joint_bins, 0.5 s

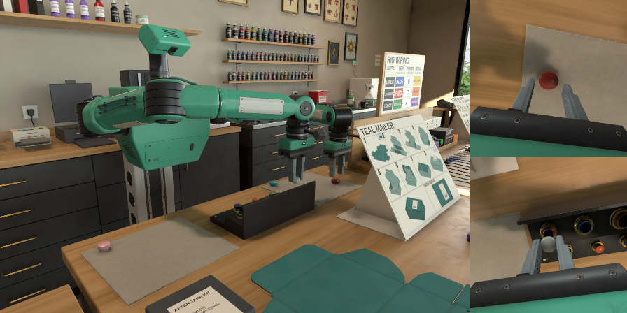R joints 101 -7 -99 68 -76 84 -108, 587 166 962, -1 0 -100, 2 -100 0, 24. L joints 77 73 -77 104 86 -92 32, 538 455 908, 0 0 -100, 2 -100 0, 45. Torso joints 573. Base. Camera 1181 -541 1250, -76 61 -24, 63 78 -2

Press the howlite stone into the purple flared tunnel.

121 128 124 129 123 122 129 0 120 128 125 127 123 137 128 103 128 128 128 128
